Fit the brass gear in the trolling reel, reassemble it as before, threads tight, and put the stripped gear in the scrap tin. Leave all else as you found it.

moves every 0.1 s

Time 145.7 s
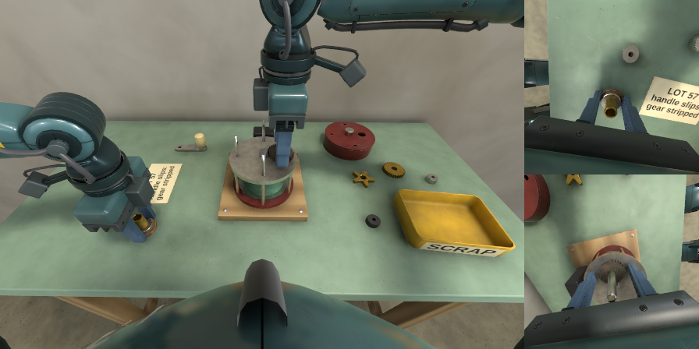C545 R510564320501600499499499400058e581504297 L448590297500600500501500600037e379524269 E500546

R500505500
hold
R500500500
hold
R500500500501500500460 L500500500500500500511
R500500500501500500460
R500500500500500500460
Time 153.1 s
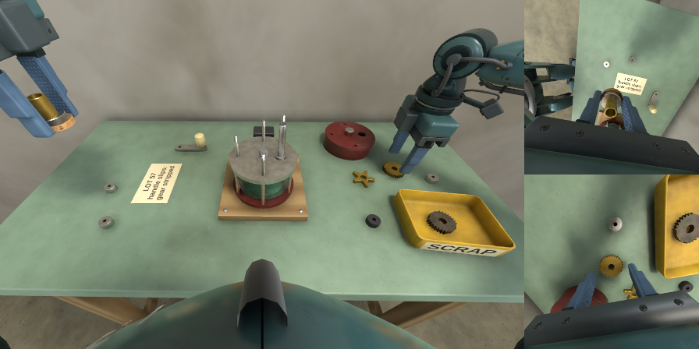C545 R578583335500600499491499400058e622524275 L435540307500600499501501600037e380511263 E500546

L490497507
R500500500 L497499502
L500500500
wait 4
L500501500
hold
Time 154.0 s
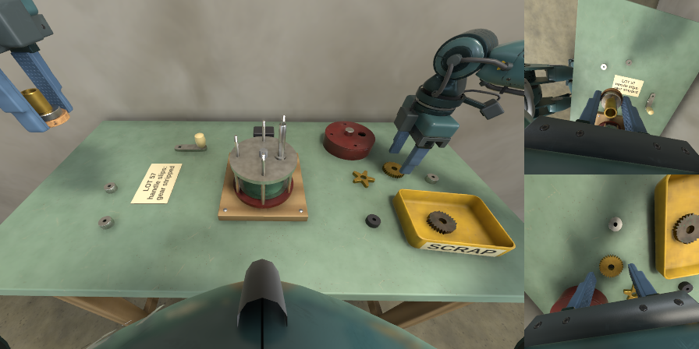C545 R578583335500600499492499400058e622524275 L433539308500600500501500600037e379511262 E500546

hold
hold
R500510500
R500520501
R500519500
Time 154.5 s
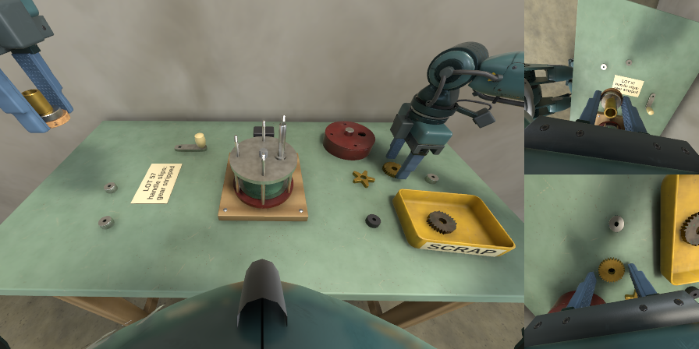C545 R578589336500600499492499400058e622525275 L433540308500600500501500600037e379512262 E500546

R500511500
R500505500
hold
hold
hold
R500500500500500500460
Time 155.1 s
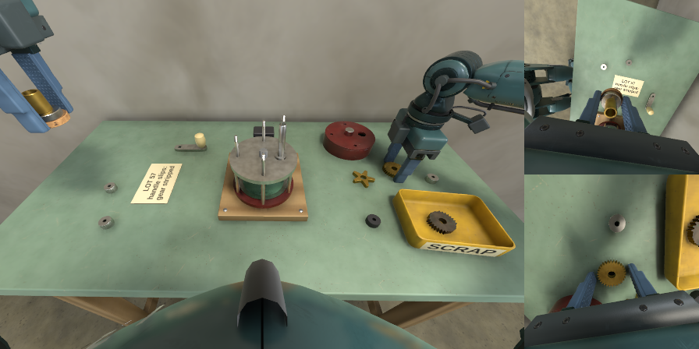C545 R578591336500600499492499400058e622526275 L433540308500600500501500600037e379512262 E500546

R500500500500500500460
R500500500500500500460
R500500500500500500490
R500497500500500500490
R500491500500500500490
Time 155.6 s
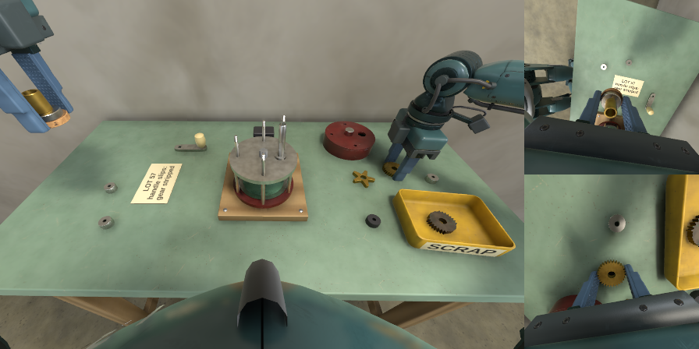C545 R578591335500600499492499400046e622526275 L433540308500600500501500600037e379512262 E500546

R499477500
R497460499e497483498
R491448498500499500500
R484443497500498500500
R477445495
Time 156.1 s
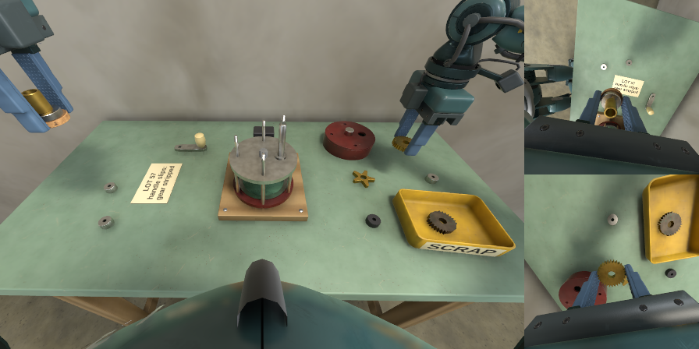C545 R575568335500600499493499400046e619518275 L433539308500600500501500600037e379511262 E500546

R470448493500499500500
R463454491500498500500e480474510
R457460490e476473511
R452466489500499500500e472476513
R448472488500499500500e469478514
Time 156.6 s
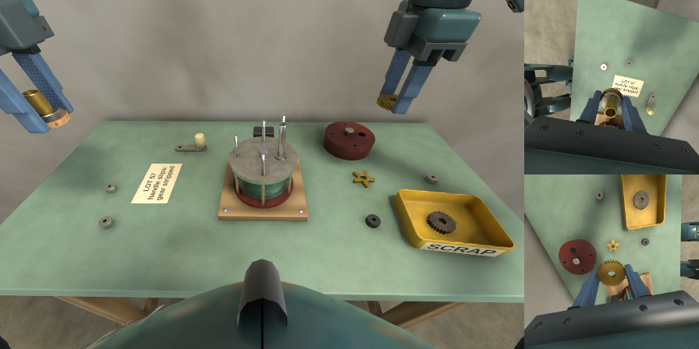C545 R553544330501600499495499400046e608504281 L433540308500600500501500600037e379512262 E500546

R445479487500498500500e467479514
R443484487e464481514
R442490487500499500500e462485513
R442496487500499500500e460487513
R448503488500499501500e464492511
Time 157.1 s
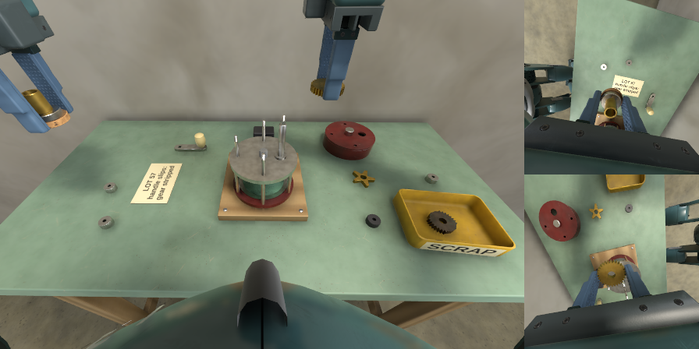C545 R522537323502600499498499400046e587495288 L433540308500600500501500600037e379512262 E500546

R459511490500499501500e473497509
R475515494
R490514498
R499510500
R501505500
